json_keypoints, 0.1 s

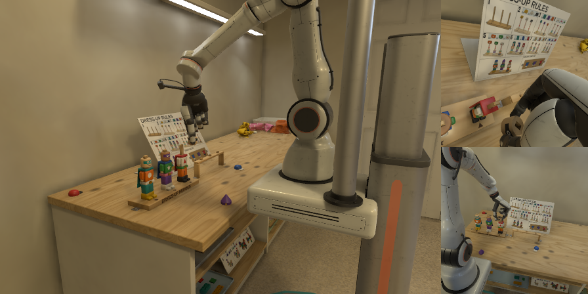R 524 -56 200, -19 10 -98, 59 -78 -20, 17, tips 22 39 176, 21 91 178, 9 64 89, -15 60 80, -31 60 72. Base. Camera -113 870 415, 47 -86 -21, -88 -48 0
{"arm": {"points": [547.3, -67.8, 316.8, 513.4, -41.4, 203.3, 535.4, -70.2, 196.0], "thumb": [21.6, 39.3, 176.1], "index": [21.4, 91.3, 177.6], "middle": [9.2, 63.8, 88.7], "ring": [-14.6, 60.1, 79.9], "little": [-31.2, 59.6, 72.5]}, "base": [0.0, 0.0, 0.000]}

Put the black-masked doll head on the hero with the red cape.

{"arm": {"points": [557.2, -57.9, 328.3, 528.8, -49.2, 211.5, 545.6, -62.6, 208.5], "thumb": [22.5, 50.9, 173.4], "index": [22.9, 80.2, 174.8], "middle": [9.2, 63.2, 89.1], "ring": [-14.8, 60.2, 79.9], "little": [-30.5, 59.2, 72.8]}}
